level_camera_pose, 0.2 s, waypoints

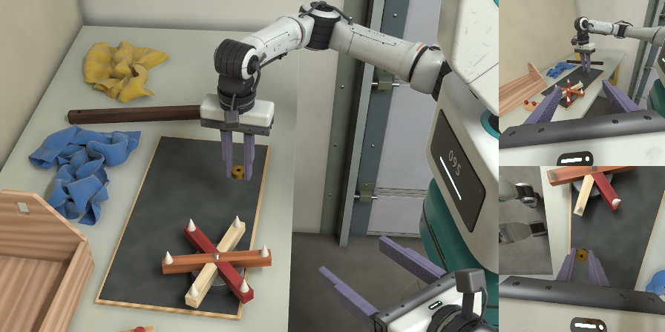R -25 830 905, 0 100 0, -97 0 23, 27. L 149 684 555, -49 28 83, 86 -1 51, 96. Base. Camera 940, 0 67 74, 100 0 0
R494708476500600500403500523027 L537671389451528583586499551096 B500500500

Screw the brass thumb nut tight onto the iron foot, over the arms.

R492706469500600500400500507000 L528680393450536579585499553072
